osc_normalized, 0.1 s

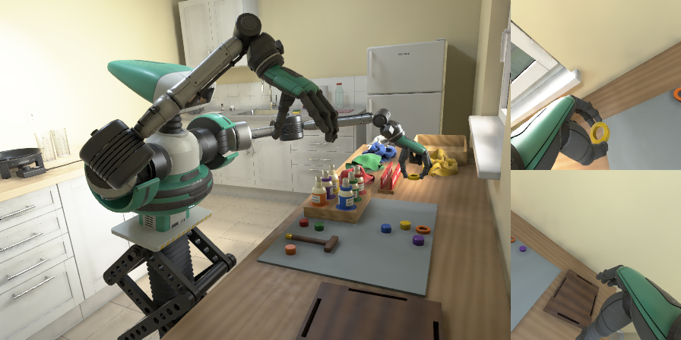R 534 -142 380, -1 0 -100, 100 0 -1, 96, tips 15 -12 123, 21 106 124, 4 106 125, -13 107 122, -28 104 102. L 690 463 125, 1 0 -100, -98 -18 -1, 33, tips 15 -22 124, 24 -69 125, 6 -70 125, -9 -40 59, -21 -40 53. Base. Camera 789 -793 509, -48 84 -27, 88 47 -8

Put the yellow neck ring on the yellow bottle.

[0.000, 0.000, 0.000, 0.000, 0.000, 0.000, -1.00, 0.000, 0.000, 0.000, 0.000, 0.000, 0.000, 0.000, 0.000, 0.000, 0.000, 0.000, 0.000, 0.000, 0.000, 0.000, -0.104, -0.009, 0.092, 0.000, 0.000, 0.000, 0.63, 0.000, 0.000, 0.000, 0.000, 0.000, 0.000, 0.000, 0.000, 0.000, 0.000, 0.000, 0.000, 0.000, 0.000, 0.000, 0.000, 0.000, 0.000]
